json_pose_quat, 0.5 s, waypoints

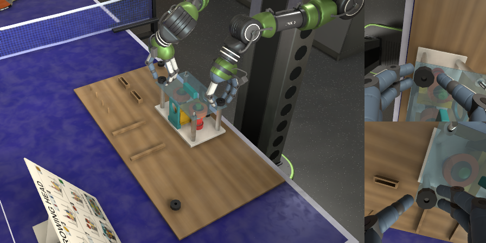R 414 2 146, 0 0 -100, -39 92 0, 33, tips 0 -26 145, 12 24 146, -12 25 147. L 317 203 147, 0 0 -100, 99 11 0, 33, tips 0 25 145, 12 -24 146, -12 -25 146. Base. Camera 948 938 901, -42 -62 -66, -84 54 2
{"right": {"position": [0.414, 0.002, 0.146], "rotation": [0.000, -0.201, 0.980, -0.001], "gripper": 0.033, "thumb": [0.000, -0.026, 0.145], "index": [0.012, 0.024, 0.146], "middle": [-0.012, 0.025, 0.147]}, "left": {"position": [0.317, 0.203, 0.147], "rotation": [0.000, 0.667, 0.745, -0.002], "gripper": 0.033, "thumb": [0.000, 0.025, 0.145], "index": [0.012, -0.024, 0.146], "middle": [-0.012, -0.025, 0.146]}, "base": [0.000, 0.000, 0.000]}

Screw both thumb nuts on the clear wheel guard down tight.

{"right": {"position": [0.415, 0.004, 0.146], "rotation": [-0.001, -0.613, 0.790, -0.001], "gripper": 0.035, "index": [0.012, 0.025, 0.146]}, "left": {"position": [0.315, 0.204, 0.147], "rotation": [0.000, 0.267, 0.964, -0.002], "gripper": 0.034, "thumb": [0.000, 0.026, 0.145], "index": [0.012, -0.025, 0.146]}}
